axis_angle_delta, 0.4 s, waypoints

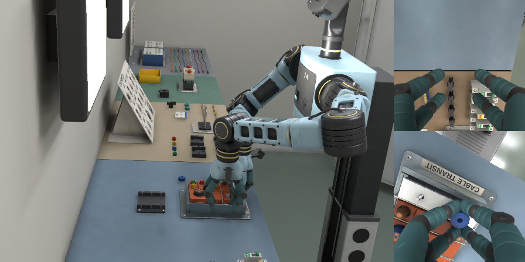R 299 29 956, 0 0 -100, -46 89 0, 0, tips 19 -4 131, 19 7 131, -19 5 131, -19 -3 130. L 383 295 1052, 0 0 -100, -100 1 0, 37, tips 19 27 131, 19 -26 131, -19 -27 131, -19 26 131. Base. Camera 567 1490 1722, -8 -93 -36, -100 6 6

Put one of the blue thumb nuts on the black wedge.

right position: 0.0 0.0 0.0; rotation: 0.03 0.01 1.00 14.6; gripper: 0.1; thumb: 0.0 -0.8 0.0; index: 0.0 0.4 -0.1; middle: 0.0 0.7 0.0; ring: 0.0 -0.9 0.1
left position: 0.0 -0.1 0.0; gripper: 3.7; thumb: 0.0 0.0 0.0; index: 0.0 0.0 0.0; middle: 0.0 0.0 0.0; ring: 0.0 -0.1 0.0
base: 0.1 0.0 0.0
